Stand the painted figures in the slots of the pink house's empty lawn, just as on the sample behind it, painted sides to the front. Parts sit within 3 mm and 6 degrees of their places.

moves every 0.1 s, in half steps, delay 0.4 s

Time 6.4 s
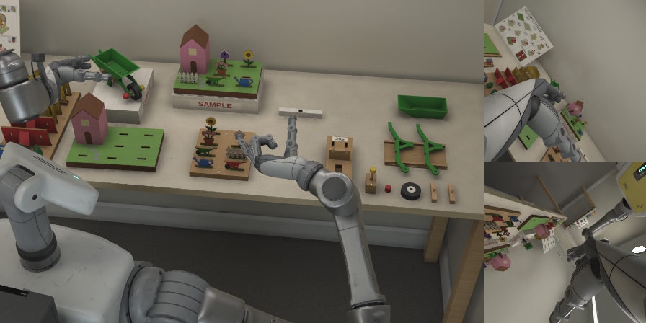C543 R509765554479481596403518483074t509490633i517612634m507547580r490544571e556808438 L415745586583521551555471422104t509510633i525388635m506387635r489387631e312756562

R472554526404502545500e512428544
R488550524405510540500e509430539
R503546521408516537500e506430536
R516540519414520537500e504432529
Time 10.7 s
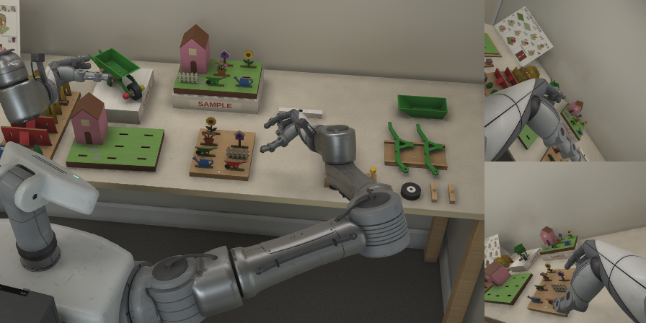C543 R512800591419556516517496598041t512511634i516587635m507547580r490544571e559751473 L415745586584521551555470422104t509510633i525388635m506387635r489387631e312756562

R466532534t501508500i500490500
R472540526502502501500t501509500i500495500
R484544515t501510500i500496500
R490540505t500502500i501495499
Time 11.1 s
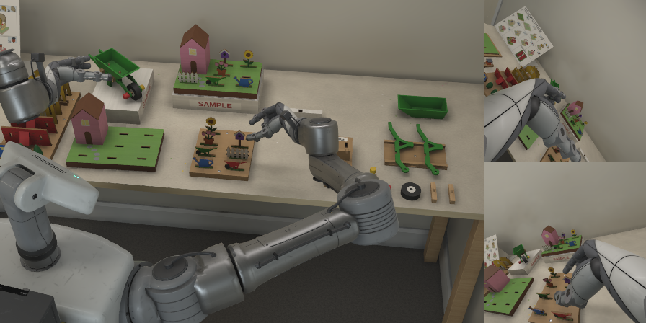C543 R503802601419556517518496598023t514522634i516574636m507547580r490544571e556754483 L415745586584521551555470422104t509510633i525388635m506387635r489387631e312756562

R494524500t501513496i503483494m500500498r500500498
Rt500501500i500501500m500501500r499500500
Rt500502501i499505502
R500498497i498509503m500500501r500500501
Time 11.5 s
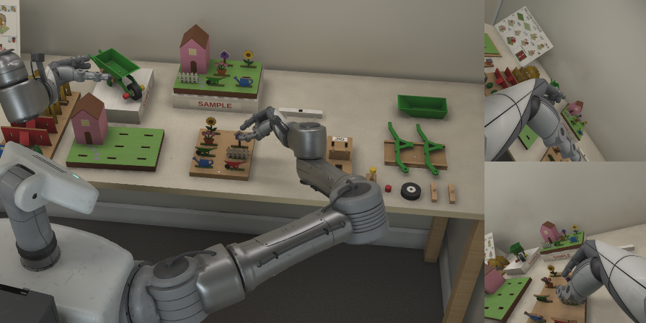C543 R498811606419556517519496598008t516532634i517566636m507547580r490544571e554761489 L415745586584521551555470422104t509510633i525388635m506387635r489387631e312756562

Rt500509497i501491497m500499499r500500499
Rt500501500i500501500m500499500r500499500
hold
R498496496r500500501
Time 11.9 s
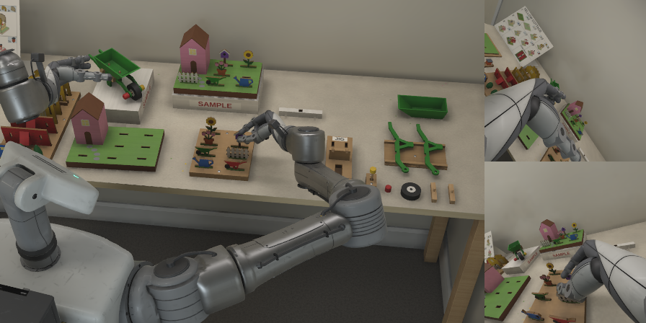C543 R498813606419556518519496598005t516535634i517564635m507548580r489544571e554764490 L415745586584521551555470422104t509510633i525388635m506387635r489387631e312756562

hold
hold
hold
R500514497
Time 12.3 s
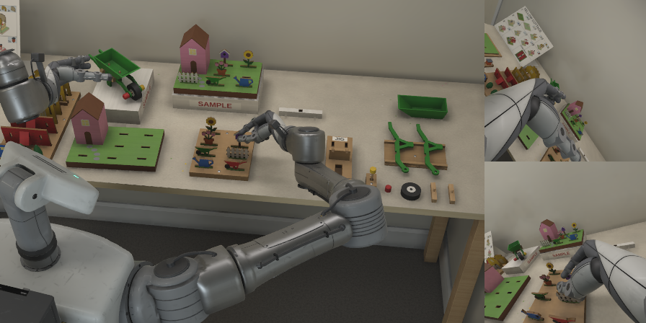C543 R498813606419556518519496598002t516537634i517564635m507547580r489543571e554764490 L415745586584521551555470422104t509510633i525388635m506387635r489387631e312756562

R501528496
R503538497
R501536498
R498536499
R497532497
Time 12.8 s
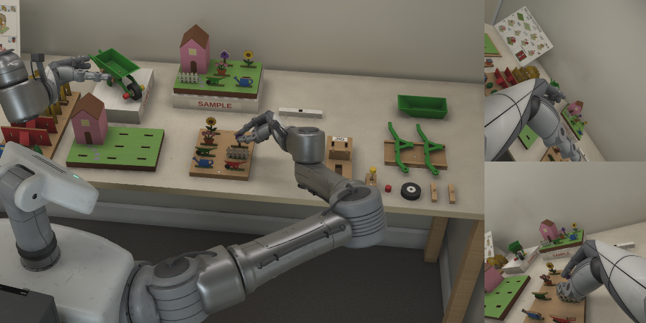C543 R498814606419556518519496598004t516536634i517565635m507547580r489543571e554765489 L414745586584521551555470422104t509510633i525388635m506387635r489387631e312756562

R498524499
R498516499
hold
hold
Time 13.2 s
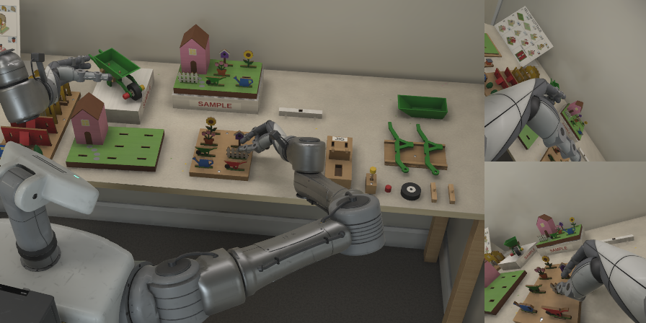C543 R498822605419556518519496598004t516536634i517565635m507547580r489543571e553771490 L415745586584521551555470422104t509510633i525388635m506387635r489387631e312756562

R500498497
hold
Rt500502500i500499500
Rt501505500i500495500
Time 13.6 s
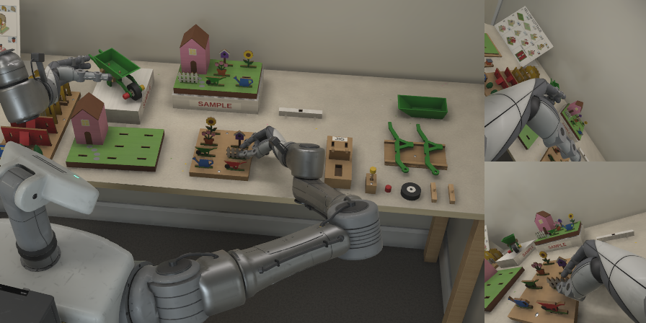C543 R498826605419556518519496598004t516536634i517565635m507547580r489543571e553774490 L415745586584521551555470422104t509510633i525388635m506387635r489387631e312756562

Rt501505500
Rt501505500i501495500
Rt501504500i501495500
Rt501504500i501495500
Rt501507497i501492497m500500499r500500499
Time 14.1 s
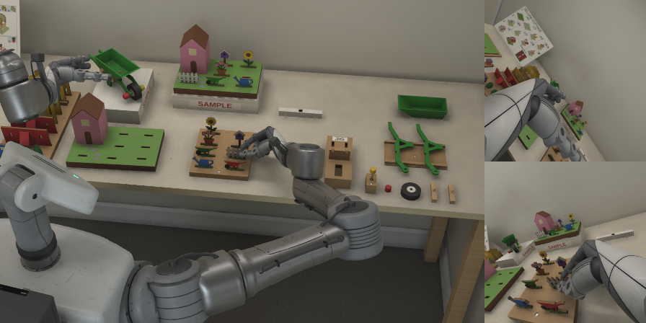C543 R498826605419556518519496598000t517539634i517562636m507547580r489543571e553774490 L415745586584521551555470422104t509510633i525388635m506387635r489387631e312756562

Rt502522490i504478489m500500497r500500497
Rt504535481i507466479m500500496
Rt505538479i508464477r500500497
R498496499t505537480i508464478m500500497r500500497
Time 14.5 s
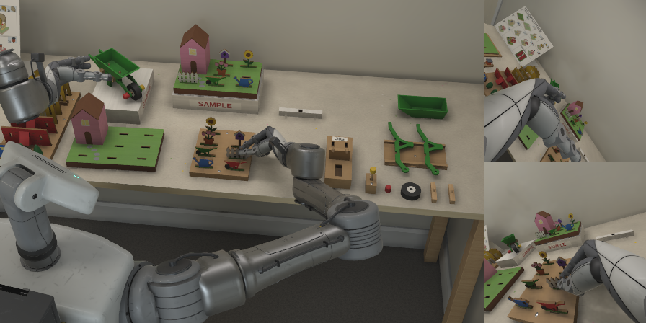C543 R498826605419556518519496598000t517542635i518559637m507547580r489543571e553774490 L415745586584521551555470422104t509510633i525388635m506387635r489387631e312756562

R498488499t505536480m500500497r500500497
R498480499t505536480m500500497r500500497
R497468497t505536480m500500497r500501497
R494460498t505536480m500500497r500501497
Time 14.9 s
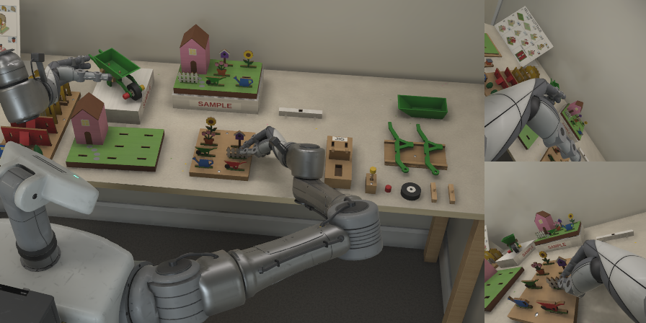C543 R498826605419556518519496598000t518544633i518557635m507547576r489544568e553774490 L415745586584521551555470422104t509510633i525388635m506387635r489387631e312756562

R479446498t505536480m500500497r500501497
R457440501t505536480m500500497
R426452500t505536480m500501497r500501498
R402476501t505536480
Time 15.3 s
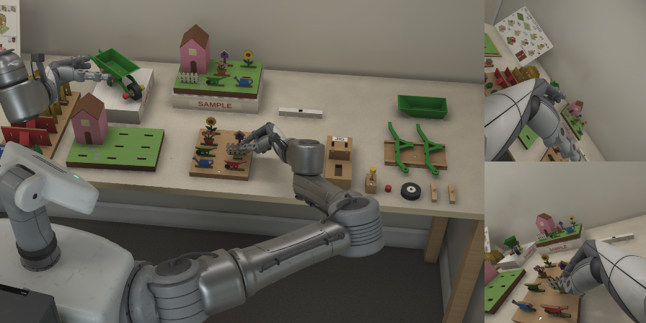C543 R498822605419556518519496598000t518544633i518557635m507547573r489544564e553772490 L415745586584521551555470422104t509510633i525388635m506387635r489387631e312756562

R389492501t504536480m500501498r500502499
R389496501t504536480
R389498501t504536480
R389498501t504536480
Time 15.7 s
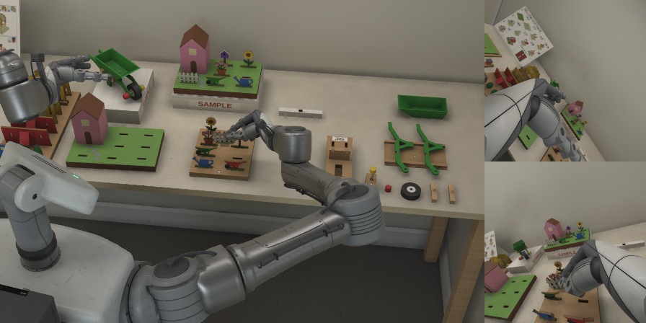C543 R487812606419556518519496598000t518544633i518557635m507548569r489545561e553764491 L415745586584521551555471422104t509510633i525388635m506387635r489387631e312756562

R389498501t504536480
R389498501t504536480e456516555
R389498501t504536480
R389498501t504536480
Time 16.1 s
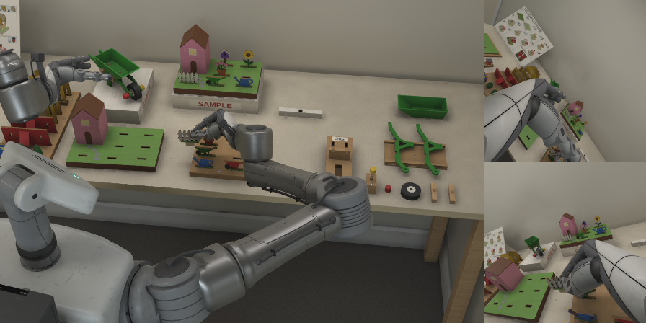C543 R464812606419556518519496598000t518544633i518557635m507548568r489547560e548767499 L415745586584521551555470422104t509510633i525388635m506387635r489387631e312756562

R389500501t504536480
R391498502t504536480
R391498502t504536480e431512557
R391498499t504536480
